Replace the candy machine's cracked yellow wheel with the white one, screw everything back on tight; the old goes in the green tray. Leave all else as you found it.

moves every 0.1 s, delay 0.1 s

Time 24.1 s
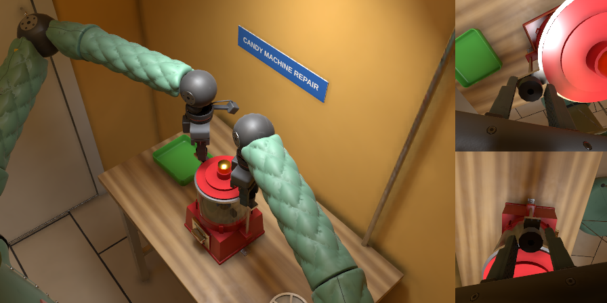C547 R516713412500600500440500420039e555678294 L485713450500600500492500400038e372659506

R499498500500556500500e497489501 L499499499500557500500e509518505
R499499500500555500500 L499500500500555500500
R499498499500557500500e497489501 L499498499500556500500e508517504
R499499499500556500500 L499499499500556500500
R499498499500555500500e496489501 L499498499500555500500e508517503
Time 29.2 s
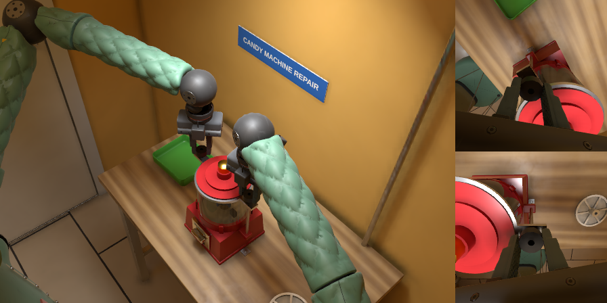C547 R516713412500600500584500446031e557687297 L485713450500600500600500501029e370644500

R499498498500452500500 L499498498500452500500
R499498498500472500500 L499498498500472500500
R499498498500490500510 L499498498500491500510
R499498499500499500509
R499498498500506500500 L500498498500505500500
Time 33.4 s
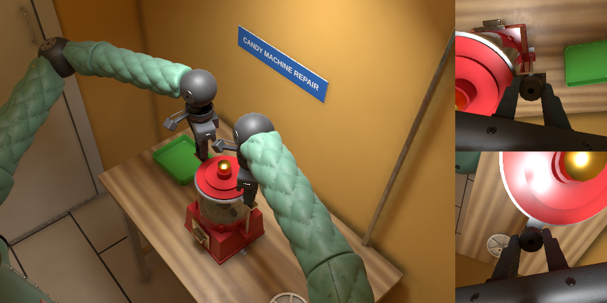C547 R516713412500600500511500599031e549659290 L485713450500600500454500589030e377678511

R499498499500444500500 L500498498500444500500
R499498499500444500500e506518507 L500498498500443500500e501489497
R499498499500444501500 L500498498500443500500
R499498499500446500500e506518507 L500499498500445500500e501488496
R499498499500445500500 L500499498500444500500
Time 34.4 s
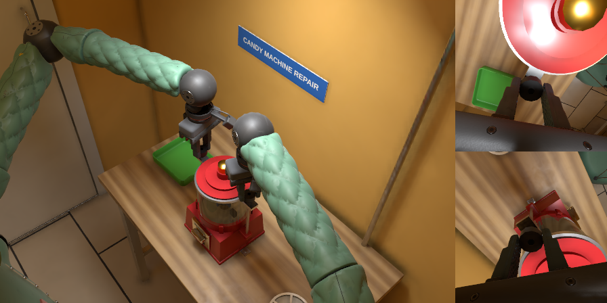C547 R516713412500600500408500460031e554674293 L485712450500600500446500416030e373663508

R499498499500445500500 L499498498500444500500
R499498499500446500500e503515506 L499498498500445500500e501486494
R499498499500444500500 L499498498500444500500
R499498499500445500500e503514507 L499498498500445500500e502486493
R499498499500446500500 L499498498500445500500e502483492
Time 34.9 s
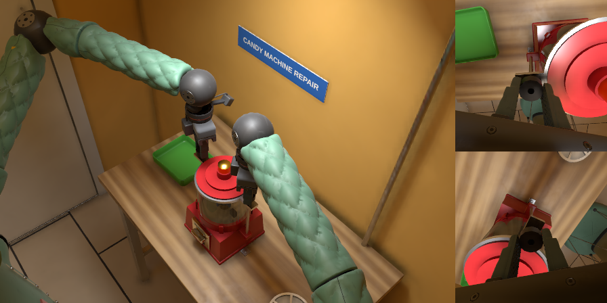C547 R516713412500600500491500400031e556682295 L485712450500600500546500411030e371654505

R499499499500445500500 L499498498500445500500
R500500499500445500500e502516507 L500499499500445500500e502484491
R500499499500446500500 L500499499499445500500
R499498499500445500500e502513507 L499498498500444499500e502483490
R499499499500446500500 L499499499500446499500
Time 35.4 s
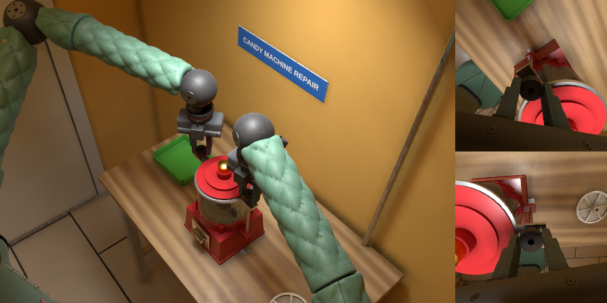C547 R516712412500600500582500442031e557688297 L485712450500600500600500496029e370644499

R499498499500463500500 L499497499500464500500e504488492
R499497499500486500500 L499496499499486500500
R499495499e499495502 L499496499
R499495499e499492499 L499496499
Re499494501 L499496499
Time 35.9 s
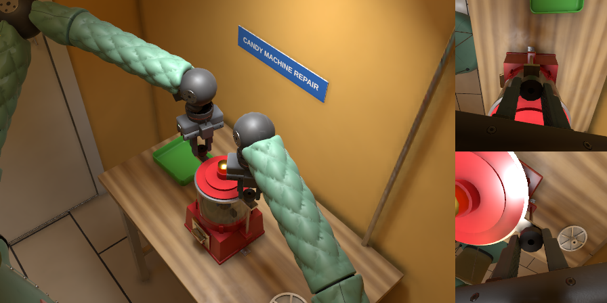C547 R516712412500600500600500492031e557690297 L485712450500600500588500548029e369638496

hold
hold
L500499499500500500500
R499498500 L499498499
R499491500 L499490499
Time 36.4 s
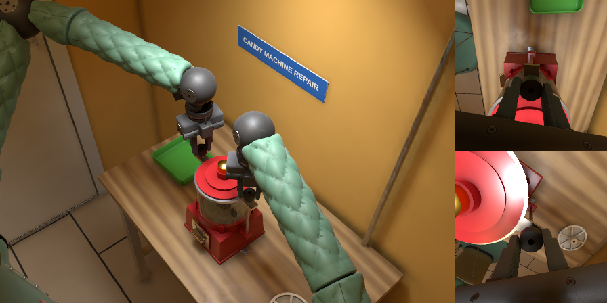C547 R516711412500600500600500492031e557687297 L485711450500600500588500548029e369637496

R500483499 L499480499
R509486498500506499500 L502481504500502500500
R522495498500514499500 L507490511500505500500
R535509497500524500500 L512509519500509500500e514513505
R543520495500532500500 L516526525500512500500e517520508
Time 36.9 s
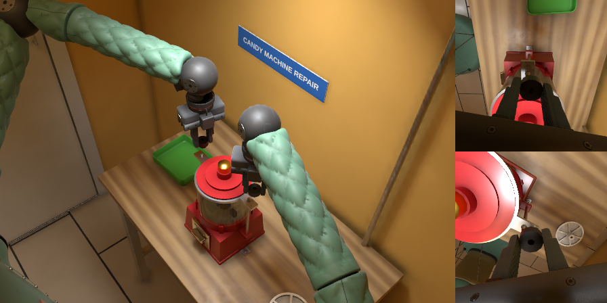C547 R521707411500600500598500482031e556686296 L486705452500600500590500544029e368637496

R543527492500538500500e502512482 L517536526500515500500
R539532490500543500500e502514480 L517540526501517500500
R529535487500544499500e502517480 L515540525501518499500
R522540484500546499500e501518482 L514540524500519499500
R510541483500546499500e501519481 L513538522500518499500
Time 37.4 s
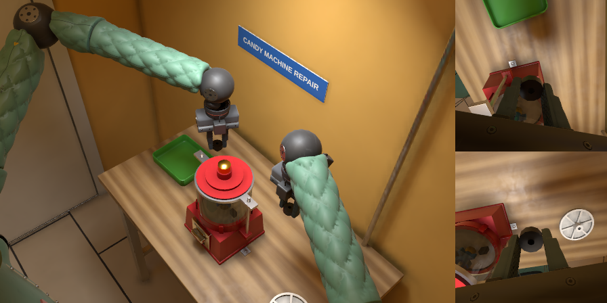C547 R543723407500600500560500420031e557692284 L496725466500600500599500516029e376649501

R501541481500546500500e500518483 L513539522500518500500
R491542479500547500500 L513542523501519500500
R483541479500546500500 L513544522501518499500e520532507
R475538480500546500500 L513544522500518499500e520530506
R469536480500545500500 L512545521500517500500e521532504
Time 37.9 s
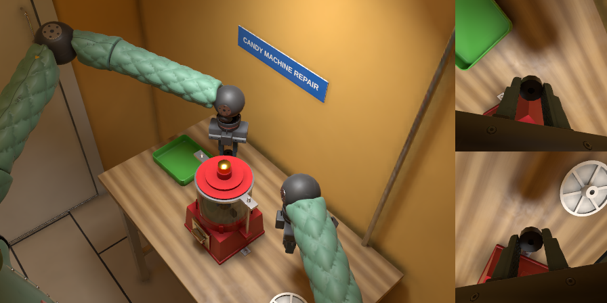C547 R544745398500600500485500401031e557700271 L503745477500600500599500485029e383665506

R466535480500543500500 L510543518500514500500e519532503
R465531483500538500500 L508536513500511499500e517527502
R468526486500530500500 L504528507500506499500
R474522489500522500500 L500521503500503500500
R483519493500513501500 L499514501
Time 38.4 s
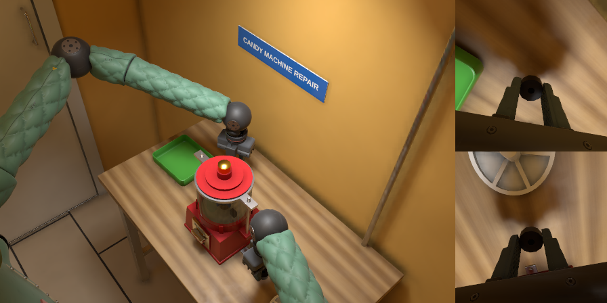C547 R526766387501600500417501444031e556707264 L509770487500600500591500459029e389677508

R493515498500506501500 L499508500501500499519
R497512499 L499504500
R499508500500500500517
R499503500
R499500500
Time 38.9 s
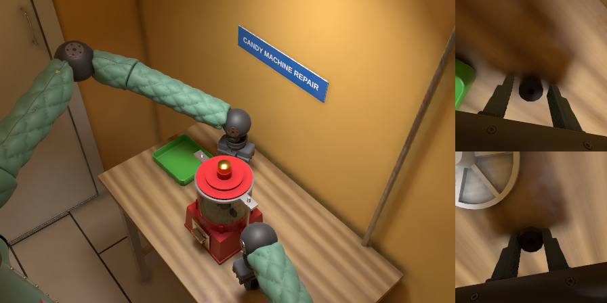C547 R521775385500600500410500456031e556712264 L509775487500600501591500458048e390680508

hold
hold
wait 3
R498498501
L498499501
hold
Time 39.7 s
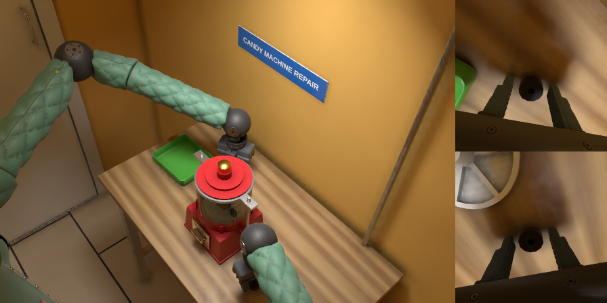C547 R521775385500600500410500456048e556712264 L509775487500600501591500458048e390680508

hold
hold
R499484500500501500503 L499486500500500500510
R499469500500503500500 L498473500500501500500e502492497
R497456501500513499500 L491463498500505500500e495486498
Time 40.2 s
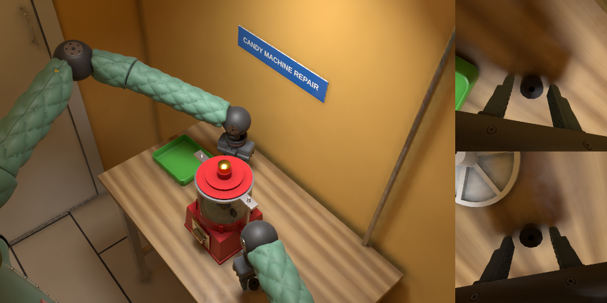C547 R521773385499600500410499456050e556711264 L509773488500600500591500458048e389679508

R494447502499525499500 L483458495500511500500e487487501
R490443505499534500500 L475456494499515500500e480487503
R487445508500538500500 L471458494499517500500e476487503
R484447511500542500500e501472521 L471461494500518500500
R482448514500545500500 L471464493500518501500
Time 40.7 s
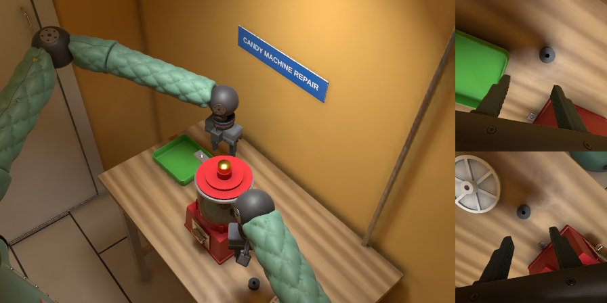C547 R517743387500600500401500511051e556699268 L498749485501600500577500437058e377669509

R481450518500546500500 L471465493500518501500
R481454520500547501500e498470532 L472467494500518500500
R480455523500548501500e496466534 L471467493500518500500
R481456526500547500500e494465536 L470466493500518500500
R482458530500546500500 L469465492500518501500
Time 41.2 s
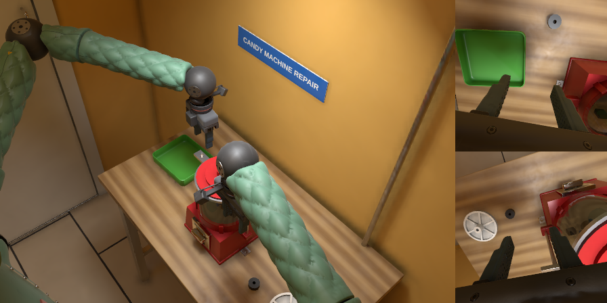C547 R506717399499600500446500584051e555680282 L482731481501600501551500414058e361664510

R484459535500547500500 L468463492499517501500
R488463539500545500500 L470466492499515501500e478496500
R491467541500542500500 L472469492500513500500e481494498
R495475541501535500500 L478474493500510500500e485496499
R500486536501527499500 L484481495500506501500
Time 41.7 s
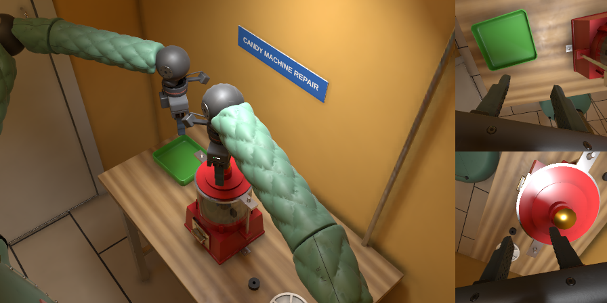C547 R499697420499600499527501596051e549660303 L466713477501600500524500403058e345661510

R503501528500522500500 L492489496500503501500
R504515518501516500500
R503522507501508500500e501508509
R501522501
R499518498
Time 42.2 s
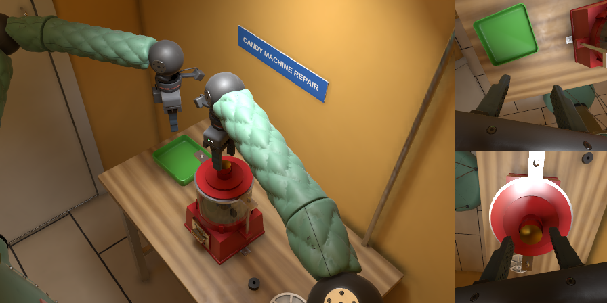C547 R501702431499600500554501584051e546657314 L463710476500600500520500402058e342660509

R499512498500500500470
R499506499
hold
R500499499
hold
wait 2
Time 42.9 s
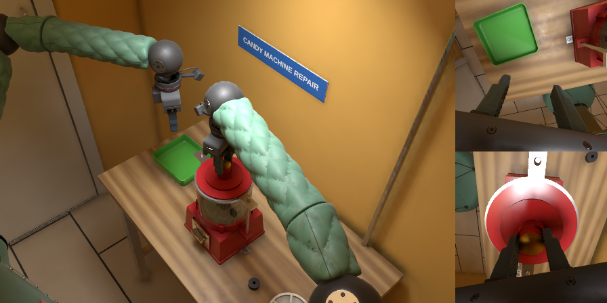C547 R500707431499600499554501584033e547659314 L463710476500600500520500402058e342660509

hold
L501498497
hold
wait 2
R500499499501476499500
R500499499501453500500e506519507
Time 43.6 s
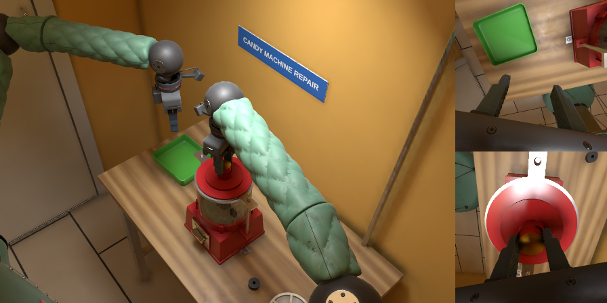C547 R500707431499600500554501584033e547660314 L464710476500600500520500402058e342660509

R500499499501444500500
R500499499501444500500
R501499499501444500500e505519507
R501499499501443500500
R501499499501444500500
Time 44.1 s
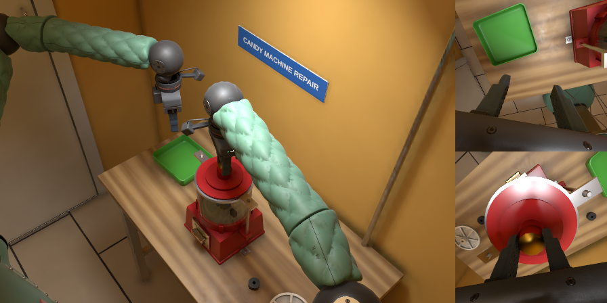C547 R500707431500600499460501592033e549668316 L464710476500600500520500402058e342660509

R501499500501444500500e504520508
R500499500501443501500
R500499500500443501500
R500499500500444501500e503519508
R500499501501445501500
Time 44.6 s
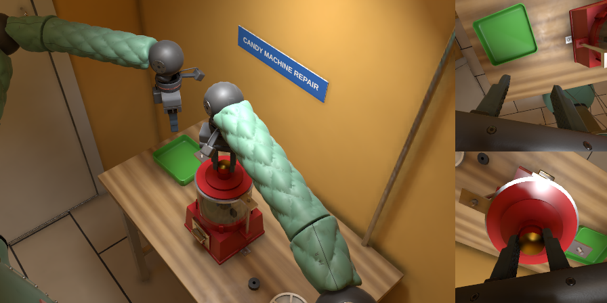C547 R501707430501600499400501509033e552677319 L464710476500600500520500402058e342660509

R500499501501447501500e502517507
R499499501501446501500
R499499501500446501500
R499499500500446501500e501517508
R499499500500446501500
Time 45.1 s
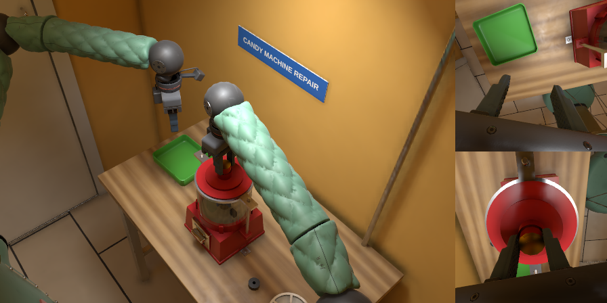C547 R501707431501600500440500420033e553685321 L464710476500600500520500402058e342660509

R498499500500446501500e501516507
R498499500500446501500
R498499500500446500500
R498499500500446500500e500513507
R498499500500445500500
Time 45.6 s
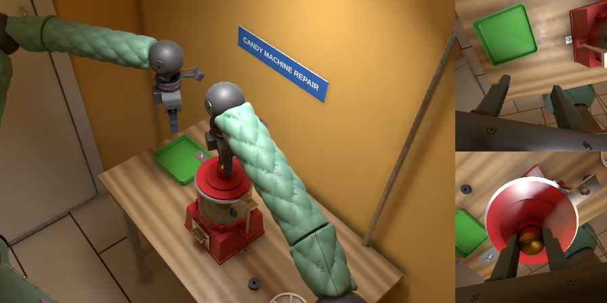C547 R501707431501600500536500407033e553692324 L464710476500600500520500402058e342660509

R498499499500446500500
R498499499500446500500
R498499499500446500500e499511507
R498499499500451500500
R499499499500470500500e499503504
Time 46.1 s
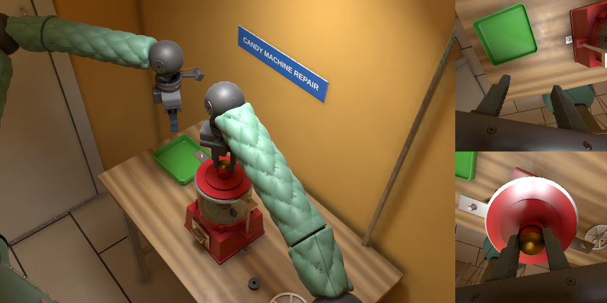C547 R501707431500600501598500482033e553697326 L464710476500600500520500402058e342660509

R499499498500489500510e500494498
R499499498500498500509e500491497
R499499498500504500500e499485496
R500498498500521500500e499482494
R501498498500536500500
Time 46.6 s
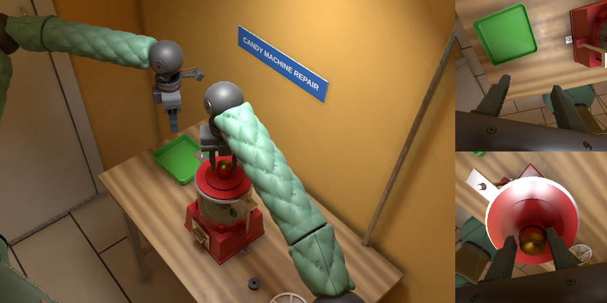C547 R500707431500600500600500507042e553692324 L463710476500600500520500402058e342660509

R500498499500544500500e499490498
R500499499500549500500
R500499498500552500500
R499499498500553500500e499491498
R499498499500553500500
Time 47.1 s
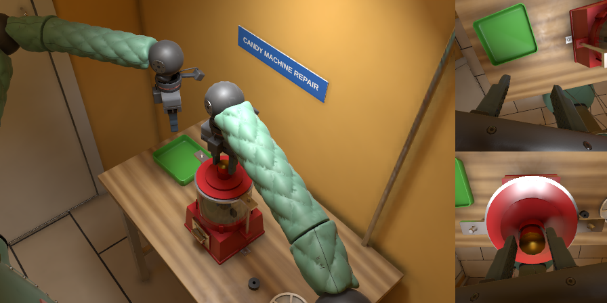C547 R501707431500600500571500430042e553685321 L464710476500600500520500402058e342660509

R500498498500553499500
R500499498500554499500e498489498
R500498499501554500500
R500498499501556500500e497488498
R500499498500555500500
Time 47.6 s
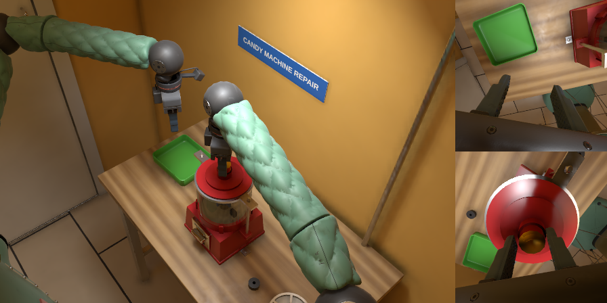C547 R501707431501600500477500403042e551677319 L464710476500600500520500402058e342660509

R500498498500556500500e497487498
R500498499500556500500
R499498498500556500500e496486499
R499499498500556500500
R500498499501556500500e496487498
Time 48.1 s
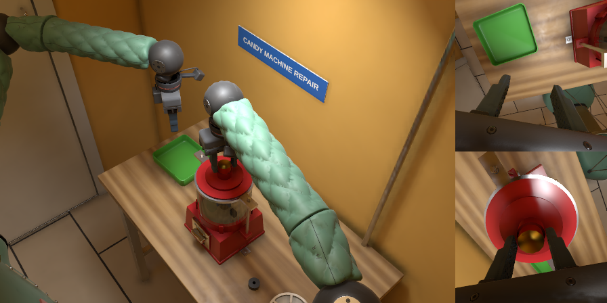C547 R500707431500600499404500473042e549668316 L464710476500600500520500402058e342660509

R500499499501556500500
R500498498500555500500e495486499
R500498498500556500500
R499498499500556500500e494485500
R499499499501556500500
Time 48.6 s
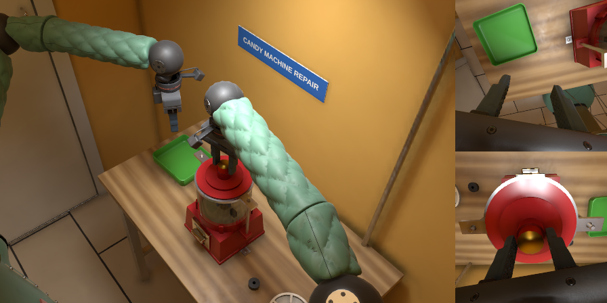C547 R501707431500600499429501571042e546658314 L464710476500600500520500402058e342660509

R500498498501556500500e493484499
R500498498500555500500
R500498498500556500500e491482501
R500499499500552500479
R500498499501532500500
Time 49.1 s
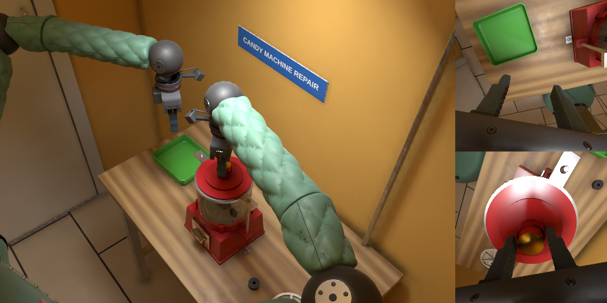C547 R501707431500600499528501596042e542647312 L464710476500600500520500402058e342660509

R500499498501510500500
hold
hold
hold
hold
R500499499500476500500e505511507
